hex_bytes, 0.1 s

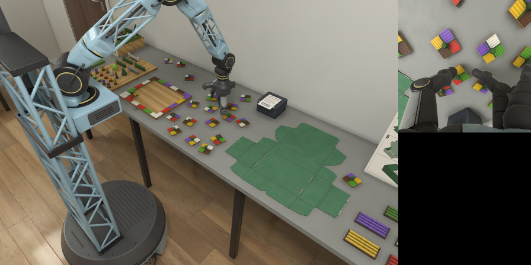R 94 935 1249, -1 100 0, -11 0 99, 33, tips 0 -29 175, 30 124 157, 0 27 178, -30 123 159. Base. Camera 999, -2 66 75, 100 2 0

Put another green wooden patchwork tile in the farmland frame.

77F7C08018027FA868C7F800800800800800800800800800800800800800800800
